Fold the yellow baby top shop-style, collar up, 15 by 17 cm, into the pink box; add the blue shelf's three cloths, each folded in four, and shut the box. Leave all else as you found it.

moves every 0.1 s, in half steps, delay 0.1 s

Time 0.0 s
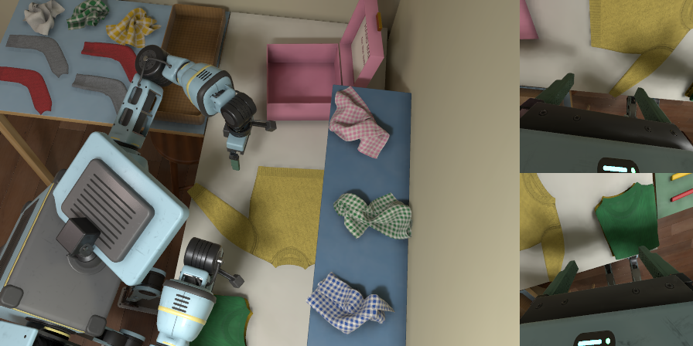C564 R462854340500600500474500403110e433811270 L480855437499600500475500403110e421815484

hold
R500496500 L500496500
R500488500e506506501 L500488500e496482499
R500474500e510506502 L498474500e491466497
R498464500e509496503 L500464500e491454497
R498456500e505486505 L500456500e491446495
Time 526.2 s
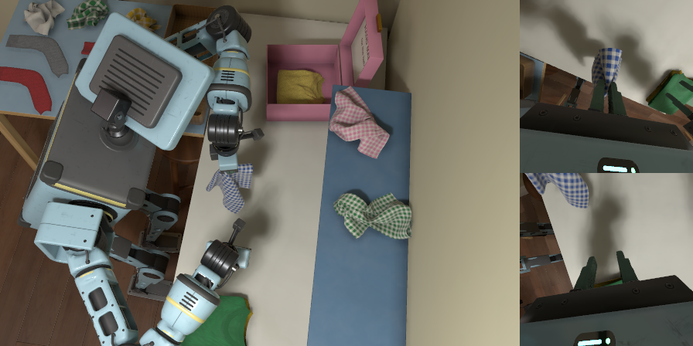C564 R475865363508593535598499480037e423828286 L472843415500600500504500400009e474788492

R495520483475494506500 L491518497500530500500
R496516484475492506500 L500522500500520500500
R496512488476492504500 L510524498
R497506492486496502500 L518528497e503508495
L524530496e505512495
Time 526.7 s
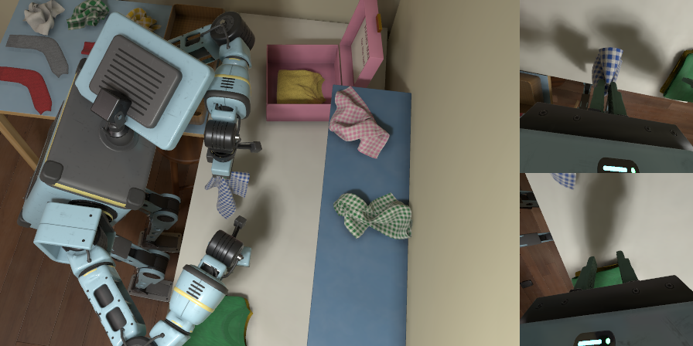C564 R474869359502599515599500487037e429827289 L472849414499600500486500401009e476792491

L528532496e507516495
L532534495e509520495
L534534495
L534536495
L538536494
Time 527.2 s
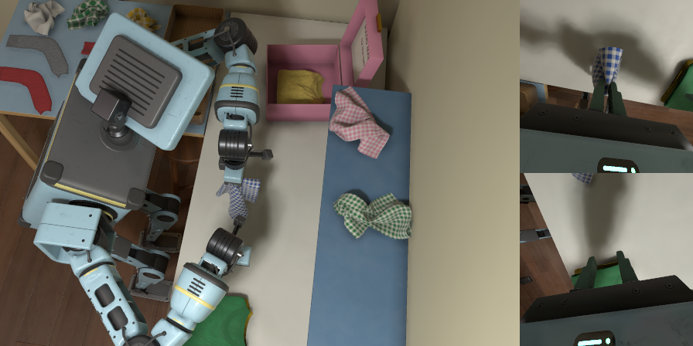C564 R474869358502599514599500486037e429827289 L480858413499600500487500401009e478797490

L540538494
L543538493
L544538495
L544540495
L545540493
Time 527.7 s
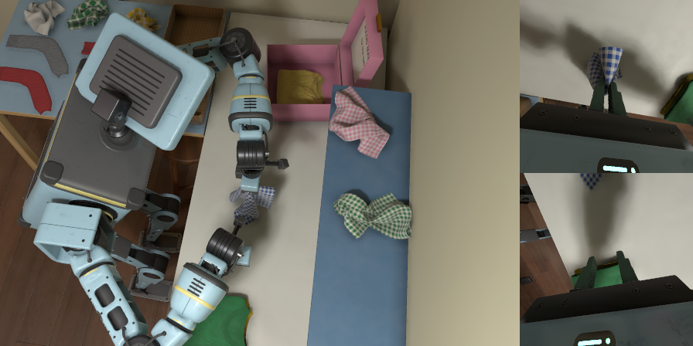C564 R474869358502599514599500486037e429827289 L490867412499600500487500401009e480803488

L543540491
L543540493
L543540493e504520485
L542542494
L543544493
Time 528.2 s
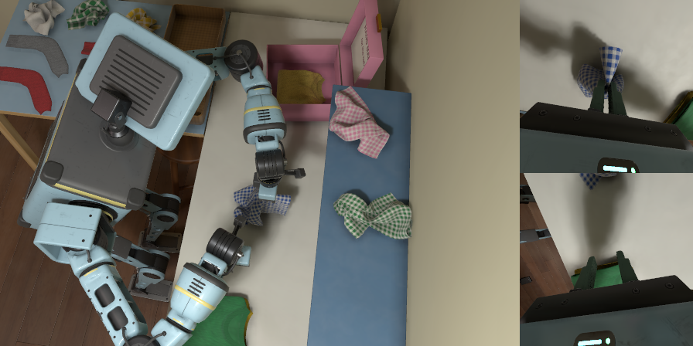C564 R474869358502599514599500486037e429827289 L501878410499600500487500401009e482811484

L545546493
L543546493
L542544494
L540540494
L536536495
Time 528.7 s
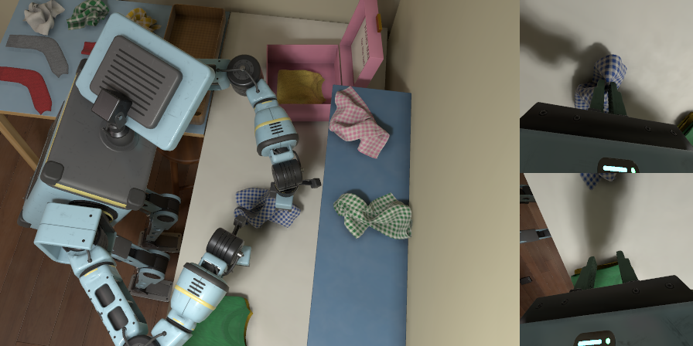C564 R474869358502599514599500486037e429827289 L514892408499600500487500401009e483822476

L528530496
L520522497
L512512498
hold
hold
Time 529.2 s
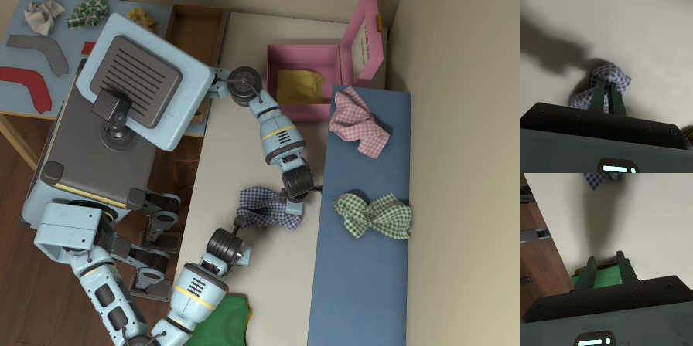C564 R474869358502599514599500486037e429827289 L520898408500600500487500401009e483826473

hold
L500502500500500500511
L502504500500500500531
L502504500
L500504500500500500527
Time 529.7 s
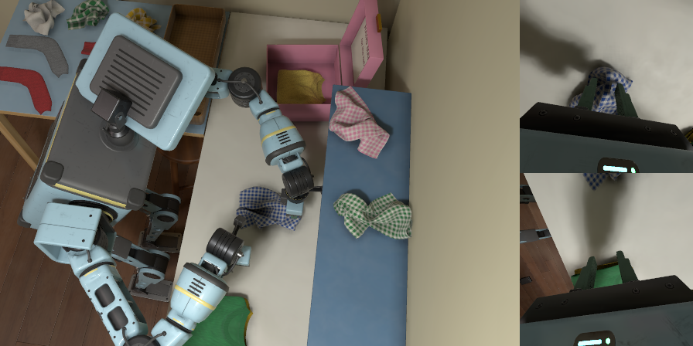C564 R474869358502599514599500486037e429827289 L520899408500600500487500401040e483826473

L500504500
L500500500
L500488502e500486500
L499472504
L498454510
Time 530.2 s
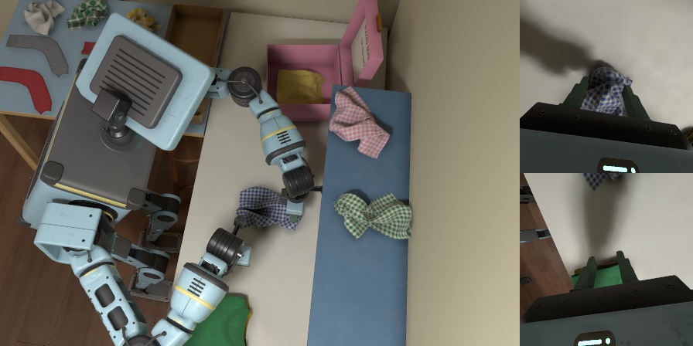C564 R474869358502599514599500486037e429827289 L520897408500600500487500401060e483825473

L496444515
L496446515
L495456517500502500497
L493472519500514500500
L493482521500528500500e498484529
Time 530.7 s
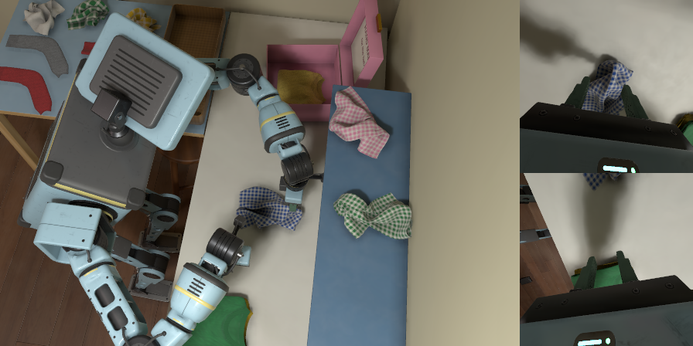C564 R474869358502599514599500486037e429827289 L519884412500600500483500402057e483817480

L490490524498534498500e499486535
L486490528498536498497
L483492533500536500500
R500500502 L481490535500534500500
R501504504498496500500 L479492538498534500500
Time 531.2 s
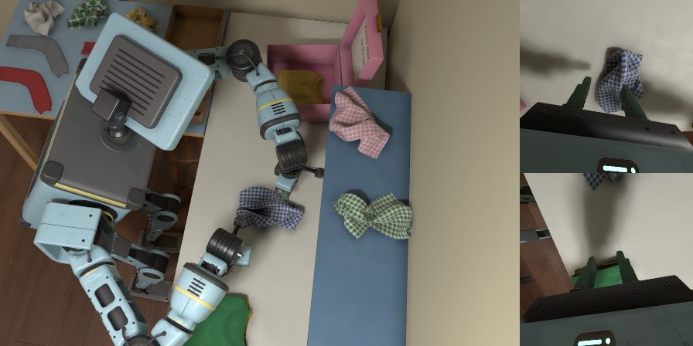C564 R474869358502599514599500486037e429827289 L515881420501600498452499412054e483815491

R502508510496490499500 L478492540498534498496
R503512520496490499500e518496511 L476494542498534498500
R502518528496490499500 L474494544498534500500
R503524534496490499500 L473494547500536500500e486490553
R502530542496490499497 L472496545500536498496
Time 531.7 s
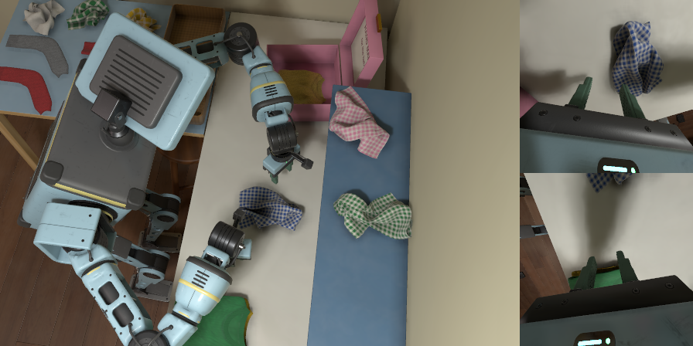C564 R475873364502599511600498495037e434827293 L508879432501600495426498433050e480814506

R503532548496490499500 L472496545498534498500
R506534552496490499500 L473498547498534500500
R507536556495490497500 L472496545500534500500
R505538556497490496500 L472496543500534500496
R504538554498490498500 L474496540498534500500
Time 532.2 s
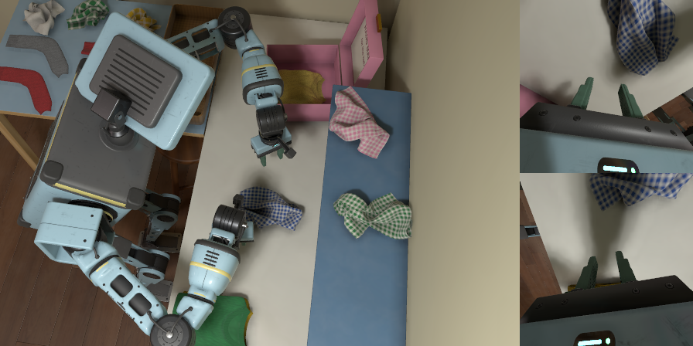C564 R476883378503600507600496505034e445832303 L501878444501600493408498460042e475814520

R504538554496490499500 L476496538498534500500
R506534554496490499500 L477498536498534498500
R506532550496490499500e531512544 L479498534500534498496e475498536
R505530544496490499500e526510540 L483498531500534500500
R504526538497490496500e522508539 L484498527498536500500
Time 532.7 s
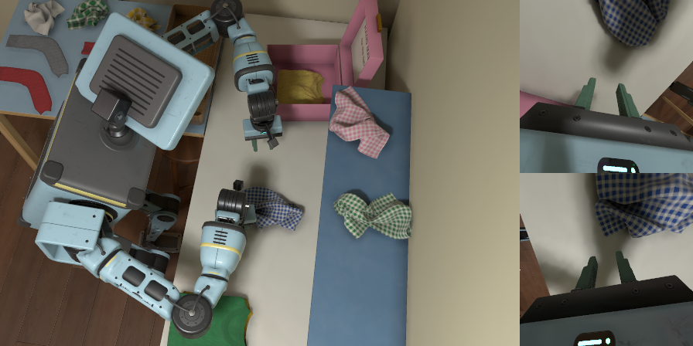C564 R477891390504600504599496514034e453836313 L495877452500600491401499488038e470815529

R503522532497490496500 L487498520498536498500
R502516524496490499500 L490498516500532498500
L493498509500520500500
R500502502 L498500502500506500497
L500500500500500500500
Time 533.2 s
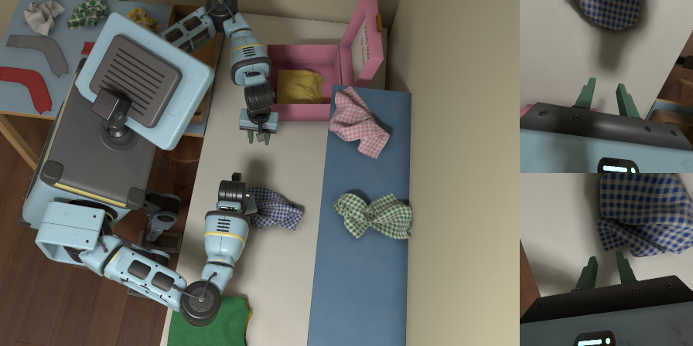C564 R478896397505600501598495521034e458837321 L492877457499599490401500514038e466816534

hold
hold
hold
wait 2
R500510502
R501520504
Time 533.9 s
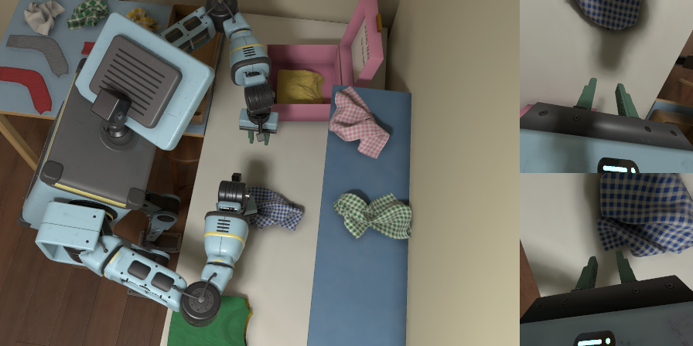C564 R478896397505600501598495521034e458838321 L492877457499599490401500513035e466816534

R499528506
R499532506
R499534506
R499532506
R499526506
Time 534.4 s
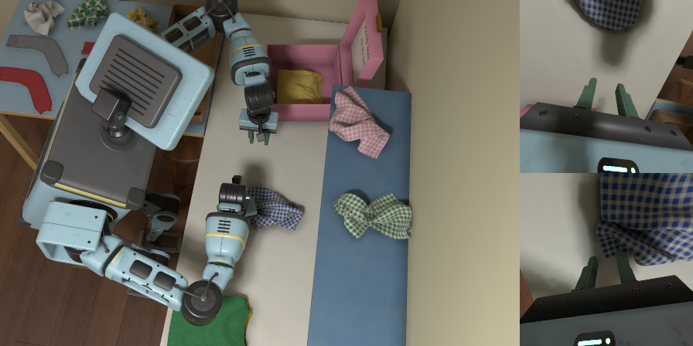C564 R478904398505600501598495521034e458843323 L492877457499599490401500513035e466816534

R499520506
R499512504
R500504500500500500496
R502504500
R504504501500500500493
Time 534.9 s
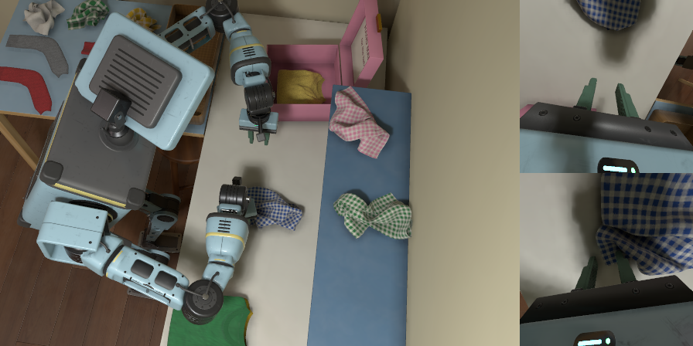C564 R477907399505600501598495521033e458844324 L492877457499599490401500513035e466816534

R506504501
R509504503502500498495
R510504502
R510504502502500498495
hold
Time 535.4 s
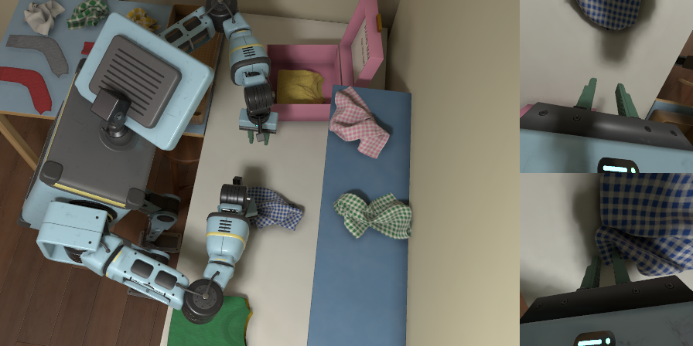C564 R478907399504600501598496521022e458844324 L492877457499599490401500513035e466816534

R508502501500500498496
R510502500
R508504501500500500496
R506502501
R504502501502500500497
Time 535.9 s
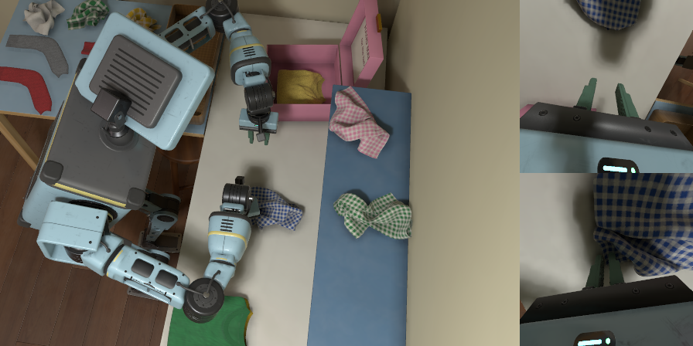C564 R480907399505600501598495521010e458844325 L492877457499599490401500513035e466816534

R504502501
R504504501500500500500
hold
hold
R500504500500500500495
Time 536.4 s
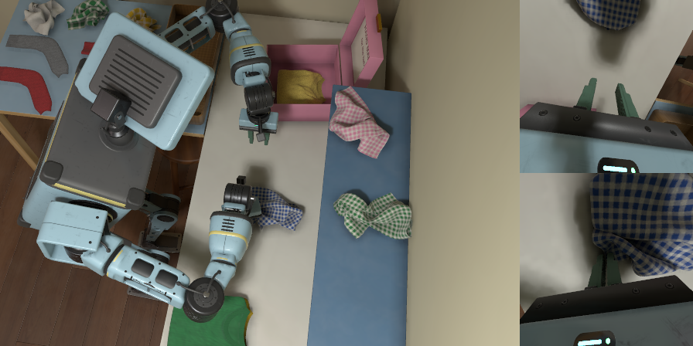C564 R481907400505600501598495521005e458844325 L492877457499599490401500513035e466816534

hold
hold
hold
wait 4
R495494495500504500500
R493484491500508502500
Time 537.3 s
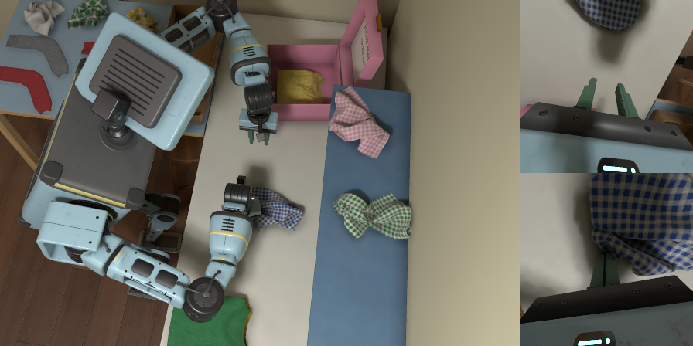C564 R481907399505600501598494520001e458844325 L492877457499599490401500513035e466816534

R492478489500510502500
R490478487500510500500
R487484484502510500500
R485492480504510501500e488492476
R482498474505510503500
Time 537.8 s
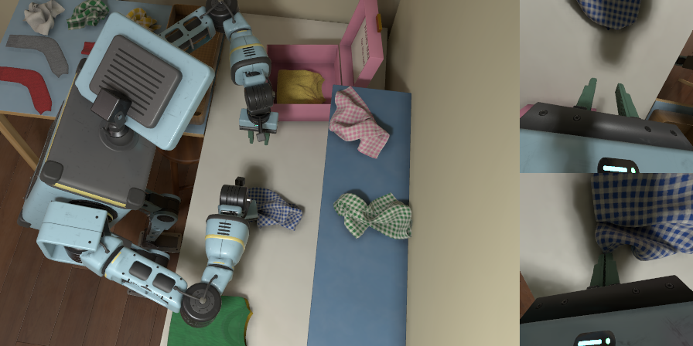C564 R478902396505600502599495512001e457842322 L492877457499599490401500513035e466816534

R481498470503510504500
R481498467504510501500
R478498463504510501500
R476498461504510501500
R478498461503512504500
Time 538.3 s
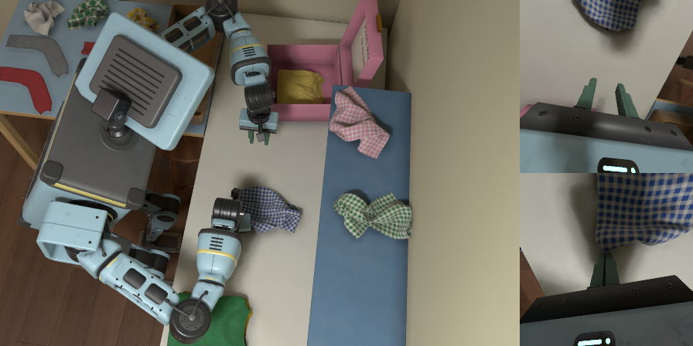C564 R472901386503600506600497502001e449842309 L492877457499599490401500513035e466816534

R478498461503512504500
R478500463502510502500
R481500467504510501500
R483498470505510503500
R486498476505510503500
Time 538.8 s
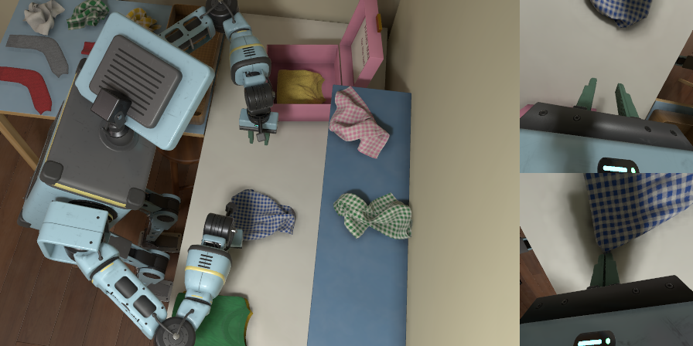C564 R467901378502600509600499492001e442842301 L492877457499599490401500513035e466816534

R489500483502510502500
R495500491
hold
hold
hold
L494508487498500500503
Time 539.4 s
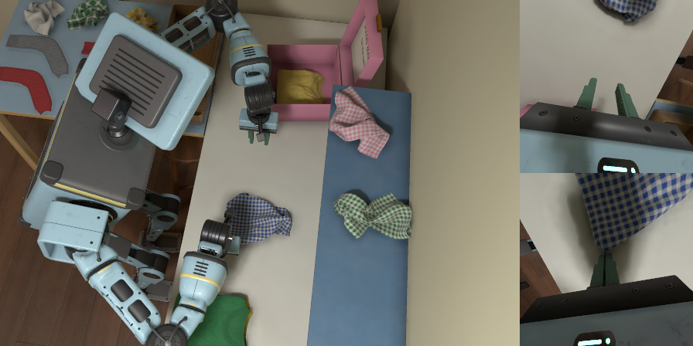C564 R465901375501599510599500487001e438842297 L492877457499599490401500513035e466816534

L488518472496500501505
L481526458496500501500
R500502500502502500500 L479528453496500501508
L476530449494500501500e523510464
Re502494500 L475532445494500501510e523510464
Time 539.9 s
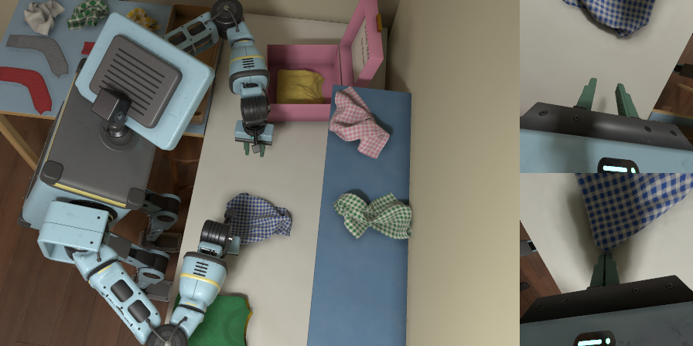C564 R465901375502599511599500486001e438842297 L488882448498599487401500513038e470818530

L475534445494500501500e524512458
L475532445
L478530449496500501500
L479528455494500501505
L484522464494500501500
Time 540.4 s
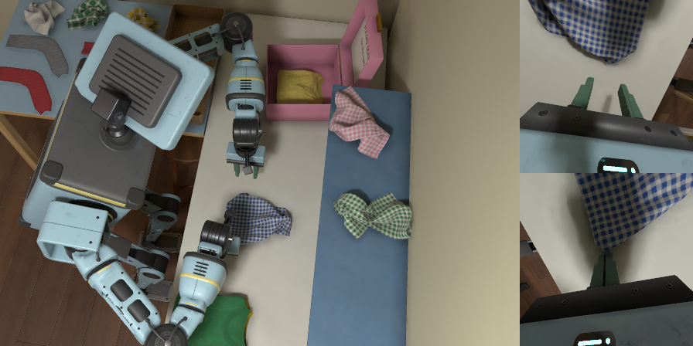C564 R465901375502599511599500486001e438841297 L482891433497598483401499513050e476822519

L488516474494500501500
L494508485
hold
hold
hold
L500502502501516496497
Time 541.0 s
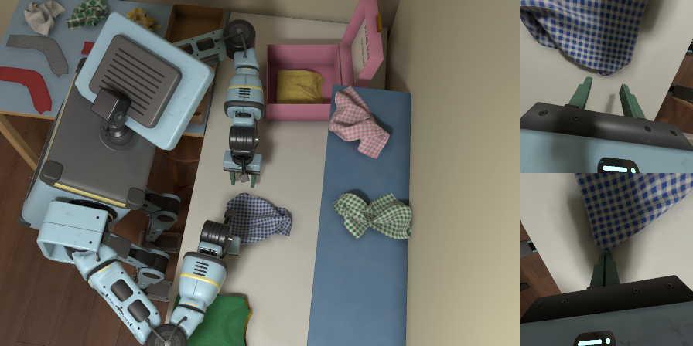C564 R465901375502599511599500486001e438841297 L480894428497598479401499513050e478825515

L498504502505530493494
L494506503505536491500
L495506505505536491497
L495506505505534493500e503492493
L495506505505534493500
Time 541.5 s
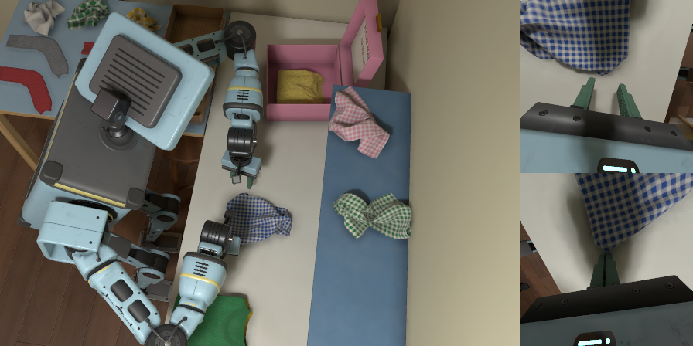C564 R465901375502599511599500486001e438841297 L479895429498599483408505540041e479824513

L494506503505536491500
L494508503505536491495
L494510503505534491500
R500500500 L495510505505534493497
L496508503505534493500
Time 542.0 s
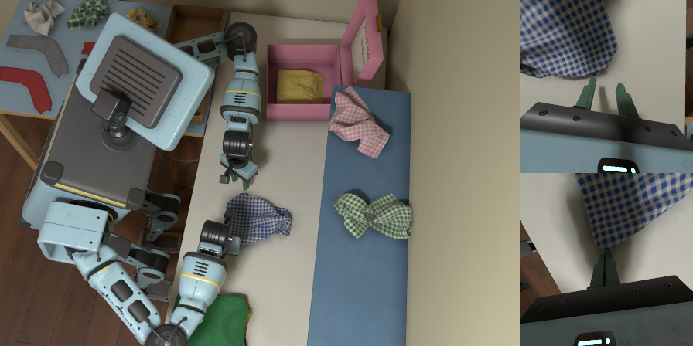C564 R465901375502599511599500486001e438841297 L477897430501599487425509565036e479824511

L498510502505536491497e503492491
L498510502505536491500
L500512500505532493500
L502514498503520495500
L503518493
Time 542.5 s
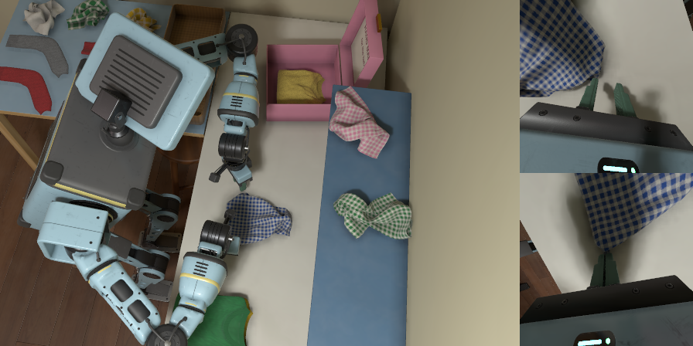C564 R465901375502599511599500486001e438841297 L477900430504599491450510586030e480823509

L506520489
L506520487
L506514489
L506510489
L505508491
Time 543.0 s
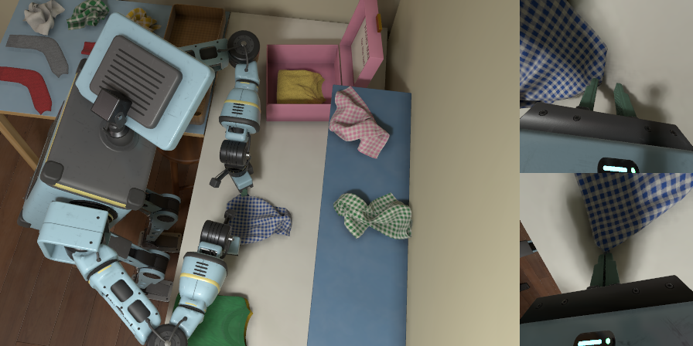C564 R465901375502599511599500486001e438841297 L478905428505599491453510588030e481826505

L503508493
L503508495
L502508498
L502508500
L500508500
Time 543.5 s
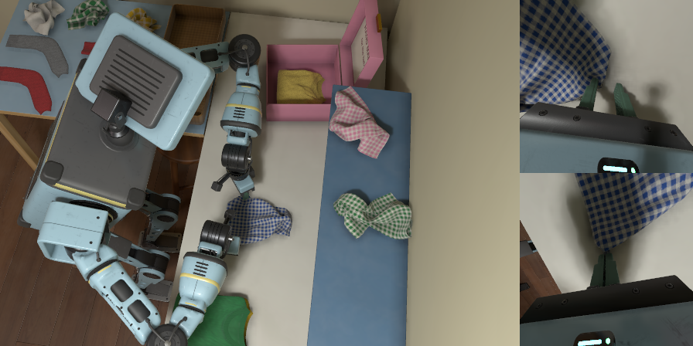C564 R465901375502599511599500486001e438841297 L479907426505599491453510588030e482828504

L500508500
L500508500500500500497
L502508498
L503508493498500498496
hold
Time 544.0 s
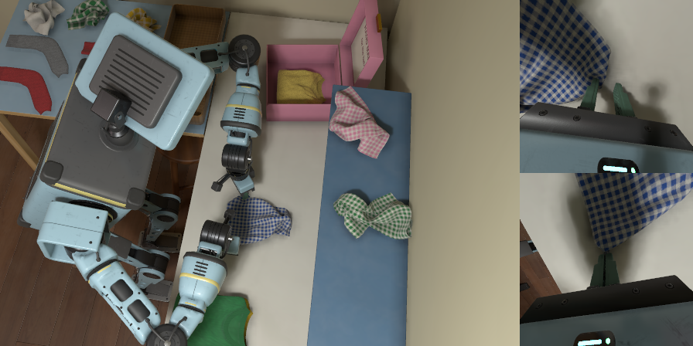C564 R465901375502599511599500486001e438841297 L479907426504600492453509588028e482828504

L505506491498500498495
L506506489
L507506491498500498496
L505506491
L505506493498500498495
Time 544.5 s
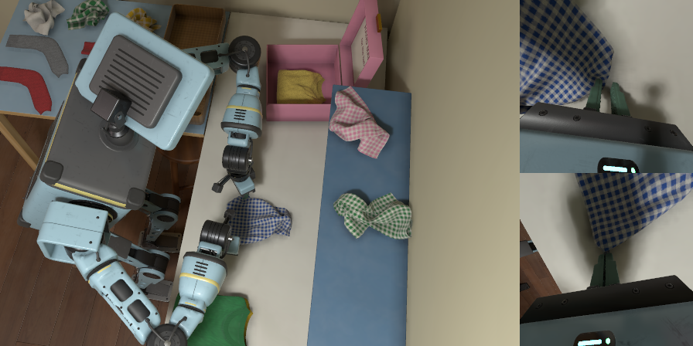C564 R465901375502599511599500486001e438841297 L479907425505600492453509588018e482828502

L505506491
L505506493498500500496
L505506491
L505506493498500498497
L505506493
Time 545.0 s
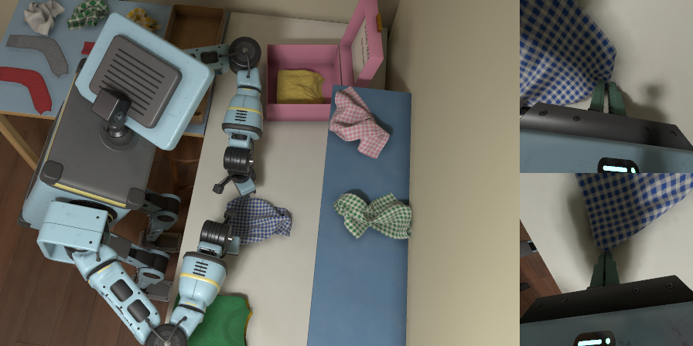C564 R465901375502599511599500486001e438841297 L480907424504600492453509588009e482828502

L503506495500498500506
hold
L500506500500500500495
hold
hold
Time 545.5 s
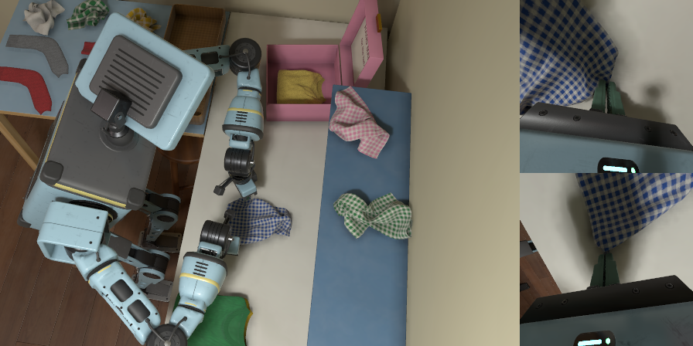C564 R465901375502599511599500486001e438841297 L481907423505599491453510587000e482828501

hold
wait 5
L499506504509500503500
L497506507513498506500
L498506510511494506500
L496506513505488503500e500494500
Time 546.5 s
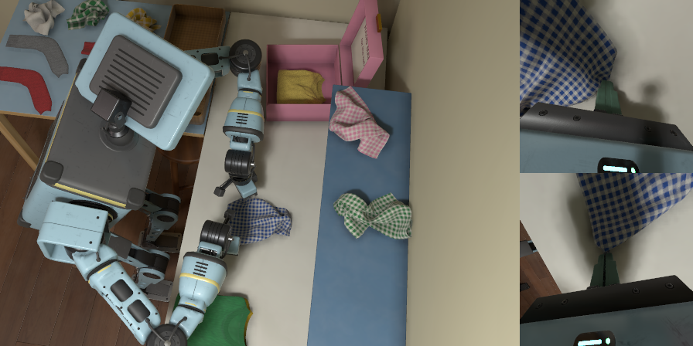C564 R465901375502599511599500486001e438841297 L481907423503600495452506588000e483828499

L495506519502486502500
L493506521502486502500
L490506524502484502500
L488506526502484502500
L488506528502484502500
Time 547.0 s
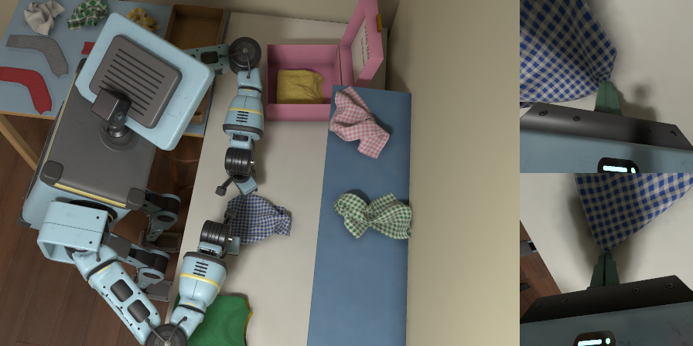C564 R465901375502599511599500486001e438841297 L479907428502600497441503581000e482827503

L490506526502484502500
L490506524502486502500
L491506522502486502500
L493506517502484502500
L496504513502486500510
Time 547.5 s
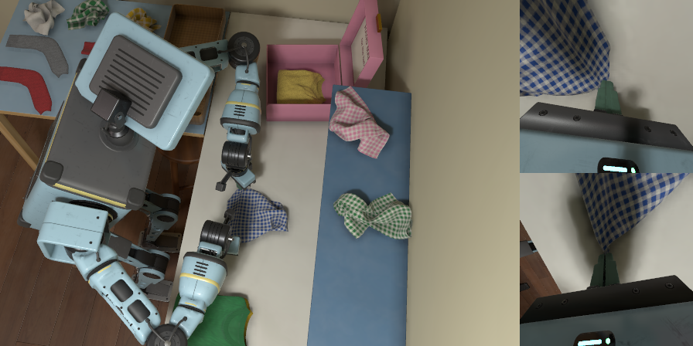C564 R465901375502599511599500486001e438841297 L477907433502600498432503573000e481827506

L497496509502490500509
L499486506502496502513
L498474502
L498470500500498500509
L498472500500488498500
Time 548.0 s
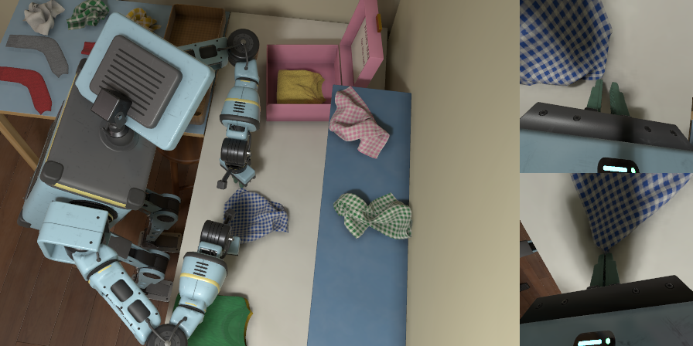C564 R465901375502599511599500486001e438841297 L476903434501600499426501568020e480825508

L500478500500478498504e499484504
L498482500498472498500e498484502
L496484501498470498504
L494486503500470498500
L496484501500472498505
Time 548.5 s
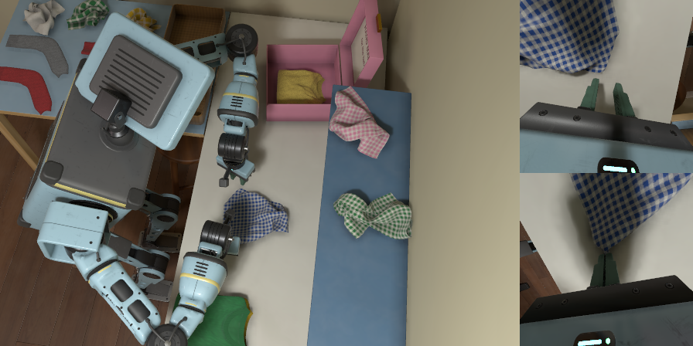C564 R465901375501599511599500486001e438841297 L475898434503600498415503552028e480822509

L498488500498472498500
L498492500498472498500
hold
L498500500500494500500
hold
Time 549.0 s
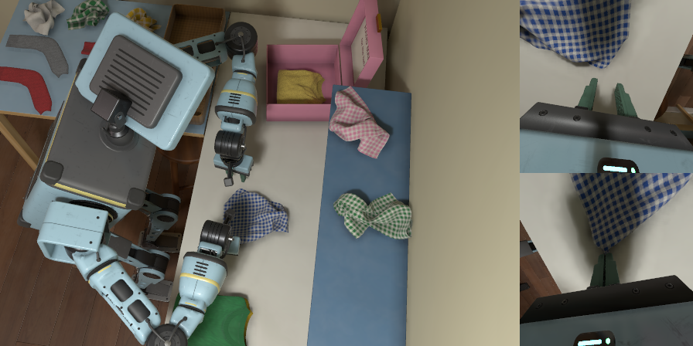C564 R465901375502599511599500486001e438841297 L475896435505600499405505531033e480821509

L500500500
L500500498
L497502490500498500500
L491502481500494500500
L486504472500492500500
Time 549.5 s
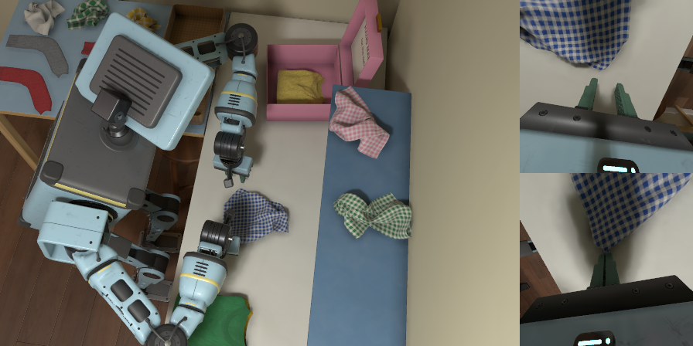C564 R465901375502599511599500486001e438841297 L474896433505600499404505528033e480822507

L483504466500492500500
L482504462500492500500
L482504460500492500500e509500456
L482506460500494500500e507502454
L482506462500494500500e505504457
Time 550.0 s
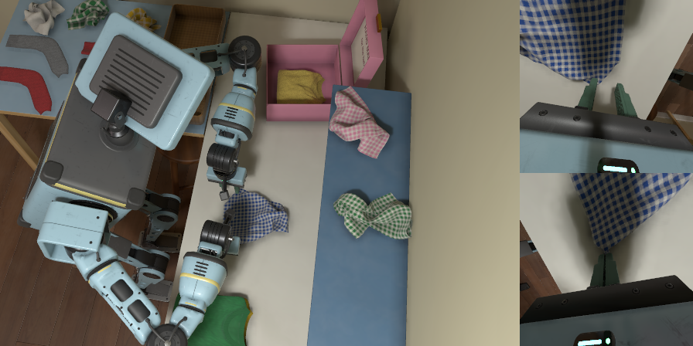C564 R465901375502599511599500486001e438841297 L469897424505600499402505521033e483823498

L482506464500492500500e506504459
L483506468500492498500
L488502474498492498500
L491500481498492500500
L495502491
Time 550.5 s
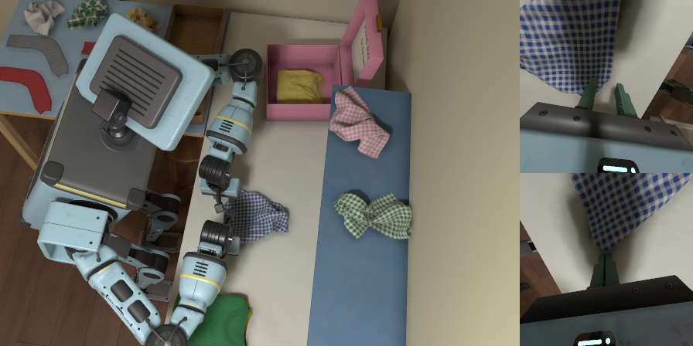C564 R465901375502599511599500486001e438841297 L465898415505600499401505514033e484824487

hold
hold
hold
L500512498
L499524494500500502500
L499534492
